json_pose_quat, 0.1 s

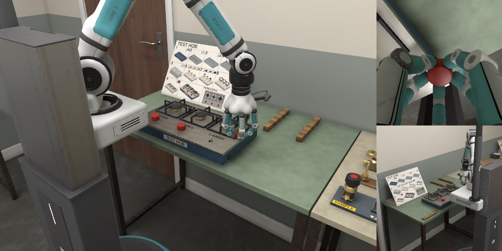R 387 -310 115, 1 -1 -100, -100 -5 0, 28, tips 0 -21 146, 21 -7 147, 13 18 146, -13 18 146, -21 -7 147. Base. Camera -418 -760 632, 68 57 -47, 63 -77 -3
{"arm": {"position": [0.387, -0.310, 0.115], "rotation": [0.002, 0.725, -0.689, 0.005], "gripper": 0.028, "thumb": [0.000, -0.021, 0.146], "index": [0.021, -0.007, 0.147], "middle": [0.013, 0.018, 0.146], "ring": [-0.013, 0.018, 0.146], "little": [-0.021, -0.007, 0.147]}, "base": [0.000, 0.000, 0.000]}

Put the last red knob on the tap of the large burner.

{"arm": {"position": [0.375, -0.261, 0.137], "rotation": [0.001, 0.749, -0.663, 0.001], "gripper": 0.014, "thumb": [0.000, -0.006, 0.138], "index": [-0.001, 0.000, 0.133], "middle": [-0.001, 0.001, 0.134], "ring": [-0.001, -0.001, 0.134], "little": [0.002, 0.001, 0.133]}}
